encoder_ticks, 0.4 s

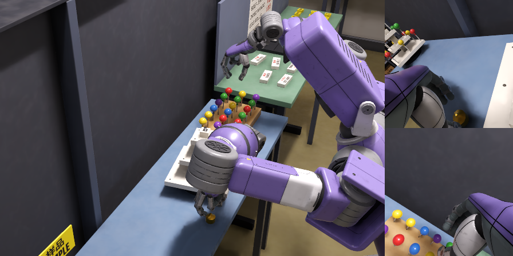R joints 134 69 -75 102 78 -82 33, 559 -329 217, 0 0 -100, 100 0 0, 28, tips 15 25 124, 24 68 125, 6 68 125, -10 40 66. L joints 145 30 -115 129 80 -102 156, 430 139 54, 0 0 -100, -50 -87 0, 39, tips 15 -20 125, 24 -74 126, 7 -74 125, -10 -40 66. Torso joints 300. Camera 50 1063 980, 36 -75 -55, -90 -44 2
3572,2831,1197,3209,2938,1119,2421,28,15,25,124,24,68,125,6,68,125,-10,40,66,3697,2390,741,3520,2958,890,3824,39,15,-20,125,24,-74,126,7,-74,125,-10,-40,66,300

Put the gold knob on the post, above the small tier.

3572,2832,1197,3209,2938,1119,2421,29,15,25,124,24,69,125,6,69,125,-10,40,67,3645,2377,710,3512,2900,906,3852,36,16,-22,125,24,-72,126,7,-72,125,-10,-41,65,300
